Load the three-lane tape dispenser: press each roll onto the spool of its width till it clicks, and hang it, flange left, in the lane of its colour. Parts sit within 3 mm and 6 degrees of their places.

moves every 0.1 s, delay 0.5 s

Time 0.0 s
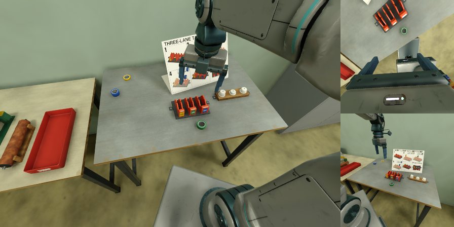C555 R525588339501600500595499469110e546518255

hold
B498500504
B495500516
B489500532
B484499549
B479499561
R499500499 B476498570
R499500499 B474498574
B474498575
B475498571
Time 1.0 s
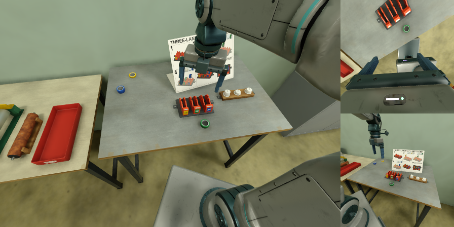C555 R525588339501600499595499469110e546518255

B477498565
B480499556
B485499542
R501500501 B490500527
B497500512
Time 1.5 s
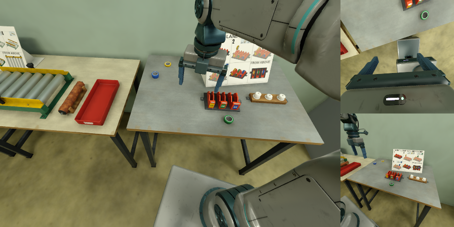C555 R525588339501600500595499469110e547518256

R502500501 B508500508
B524500516
R501501502 B540501529
B551502540
B556502543
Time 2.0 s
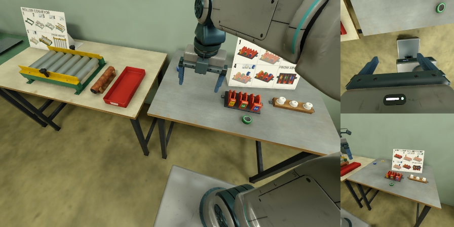C555 R525588339501600500595499469110e546518255

B555502541
B548502535
B536501527
B520500514
R500499498
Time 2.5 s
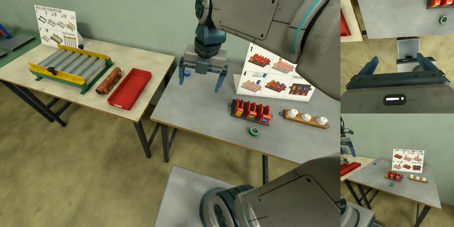C555 R525588339501600500595499469110e545518252

hold
hold
hold
hold
hold
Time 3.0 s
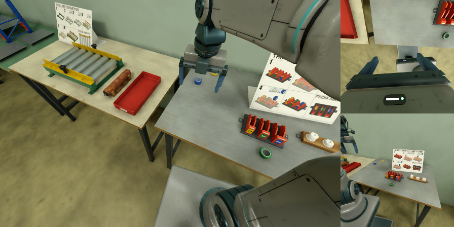C555 R525588339501600499595499469110e545518254

hold
R501500502500500500460
R504502509500500500460
R508505518501500500460
R514510531502500500500
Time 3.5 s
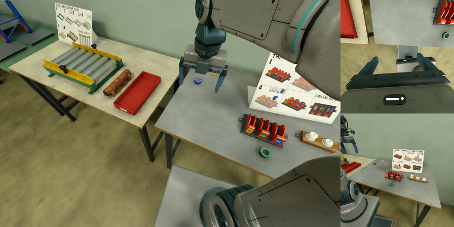C555 R525588339501600500595499469110e546518255

R519514541503499499500
R521518547504498499500
R521519549506498498500
R522520548507499498500
R522521548507499498500
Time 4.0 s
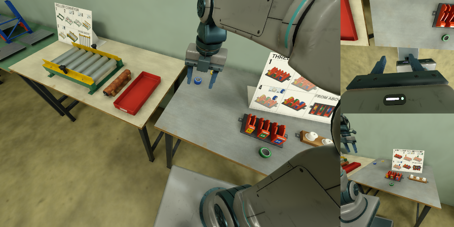C555 R527590345501600500595499469064e545518258

R522522548506498499500
R522523548506498499500
R521524547507499499500
R521524547507499498500
R521525547507498498500
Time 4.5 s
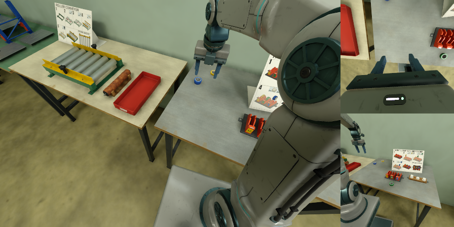C555 R538599369503600508596499471064e543521276

R521526547507498498500
R520527546507498499500
R520527546507498499500
R520527546507499499500
R520528546506499498500
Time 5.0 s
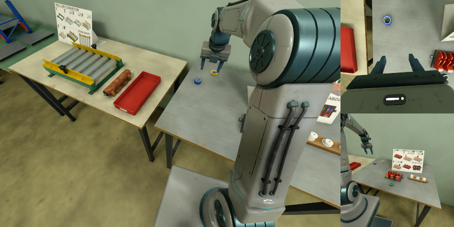C555 R549611393505598519597500474064e544529295

R520528545506498498500
R520529545507498499500
R520530545507498499500
R519531544507499499500
R518533543506499498500
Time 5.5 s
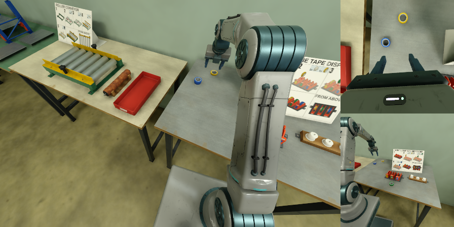C555 R560626417506595529597500477064e548542314

R518532541506499499500
R514528533504499499500
R510522523
R505514512
R502509505
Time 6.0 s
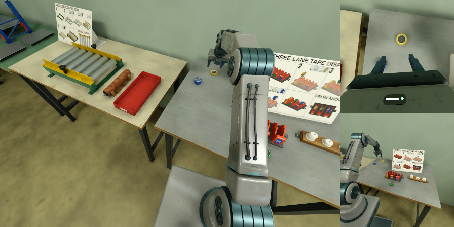C555 R570642440508592539598500480064e554562331

R500505501
R499503500
hold
R500501500
hold
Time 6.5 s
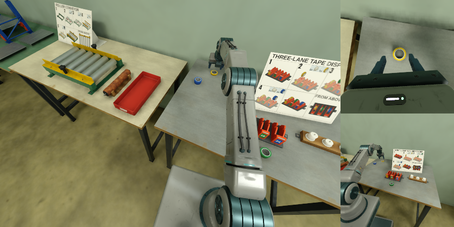C555 R576654452508590542598500481064e558584341

hold
R503508500
R505516499
R505519499
R503515499
R501514499
R501514499
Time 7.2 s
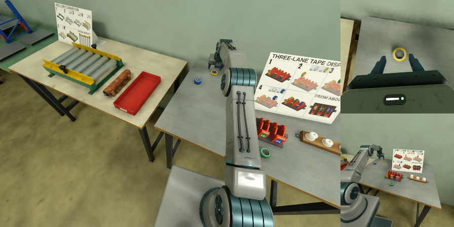C555 R576655452509590543598500481064e558585342

R500511500
R500507500
R500503500
hold
R500501500
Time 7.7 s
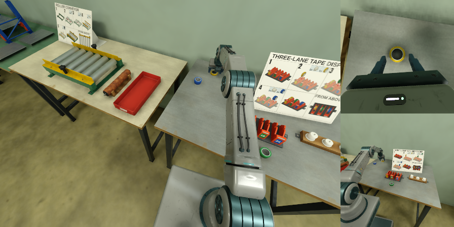C555 R577663452508590543598500481064e559589342

hold
R500501500500500501460
R500501500500500501460
R499501500500500500460
R499501500500500500490
R499500500500500500490
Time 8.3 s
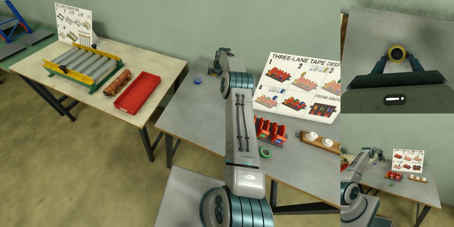C555 R577666452509590543598500481064e559590343

R500494500500500500490
R500486497
R499476487500502500500
R499472473500504500500
R499473460500508500500
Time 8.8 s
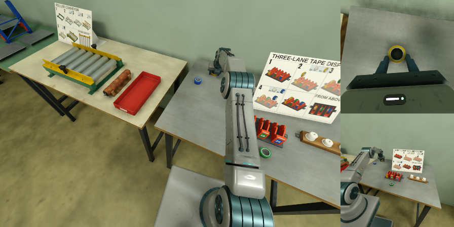C555 R577666452508590543598500481047e559590343

R502479450500511501500
R505485446499514501500
R508489445499516500500
R511492446499517500500
R513493446499516500500
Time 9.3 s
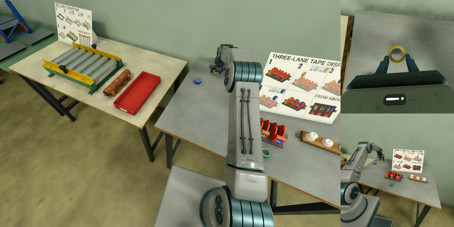C555 R577657445510590543597500477047e558577339

R517494447499516500500
R518495448499516500500
R521497449499517500500
R524497450499517500500
R526498451499516500500
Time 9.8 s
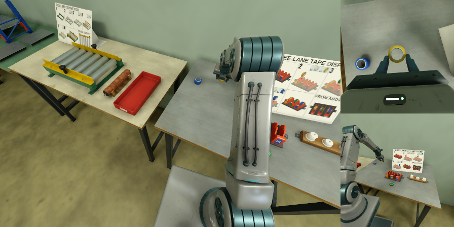C555 R581650417520590539588501453047e550551323

R528498452499516500500
R530499453500516500500
R531499455500516500500
R533499456499516500500
R535499458499516499500
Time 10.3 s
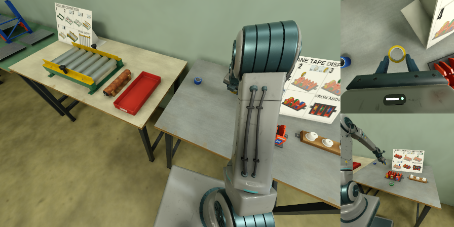C555 R591648390530590531571501429047e544539311

R538499459500516499500
R539500460500516500500
R541500462499517500500
R542500464499517500500
R544500466500516500500
